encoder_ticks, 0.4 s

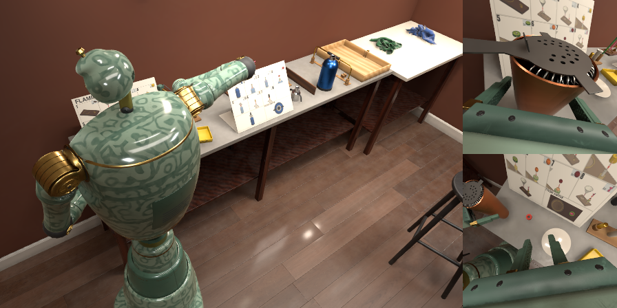R joints 40 97 -69 133 73 -40 -152, 333 -356 232, 43 25 -87, 50 -87 -1, 34. L joints 17 12 -63 88 -16 -27 -127, 411 -98 100, 66 -64 -38, -70 -72 1, 110. Torso joints 473. Base. Camera -735 450 1289, 45 -56 -69, -74 -67 6
2500,3154,1264,3561,2879,1590,320,34,2242,2180,1326,3044,1863,1744,600,110,473,0,0,2048

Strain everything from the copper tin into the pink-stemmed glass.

2500,3154,1264,3561,2879,1590,320,34,2243,2179,1325,3044,1865,1743,601,75,473,0,0,2048
